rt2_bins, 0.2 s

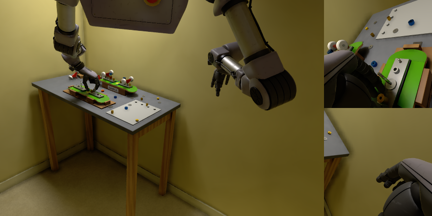R 306 -329 1006, 0 0 -100, 100 0 0, 96, tips 15 -12 123, 26 105 124, 5 106 125, -16 106 122, -40 102 103. L 525 365 845, 1 0 -100, -35 94 0, 20, tips 15 -29 124, 22 -64 126, 5 -65 125, -11 -40 66, -27 -37 59. Base. Camera -693 -130 1348, 90 4 -43, 9 -99 8

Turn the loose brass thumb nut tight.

0 128 128 128 128 128 128 0 128 128 128 128 128 128 128 128 128 128 128 128 128 128 128 128 128 128 128 128 148 222 128 124 126 128 131 127 128 130 127 128 128 128 128 128 128 128 128 128
